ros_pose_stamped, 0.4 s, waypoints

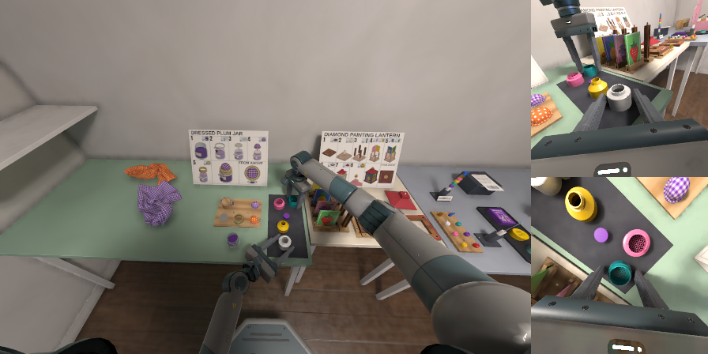R 687 -135 25, 0 0 -100, 86 50 0, 72. L 466 -75 19, 67 -67 -31, -71 -71 0, 65. Base. Camera 136 0 747, 70 1 -71, 1 -100 0
right_pose: {position: {x: 0.6871, y: -0.1351, z: 0.0252}, orientation: {x: -0.499, y: -0.867, z: -0.001, w: 0.002}}
right_gripper: {position: 0.0720}
left_pose: {position: {x: 0.4663, y: -0.0748, z: 0.0186}, orientation: {x: 0.747, y: -0.309, z: 0.544, w: 0.225}}
left_gripper: {position: 0.0650}
base: {forward: 0.0000, left: 0.0000, turn_left: 0.000}

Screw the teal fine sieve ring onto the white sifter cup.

right_pose: {position: {x: 0.6874, y: -0.1346, z: 0.0253}, orientation: {x: -0.500, y: -0.866, z: -0.004, w: 0.001}}
right_gripper: {position: 0.0490}
left_pose: {position: {x: 0.4662, y: -0.0747, z: 0.0189}, orientation: {x: 0.746, y: -0.312, z: 0.543, w: 0.226}}
left_gripper: {position: 0.0410}
base: {forward: 0.0001, left: 0.0002, turn_left: 0.000}
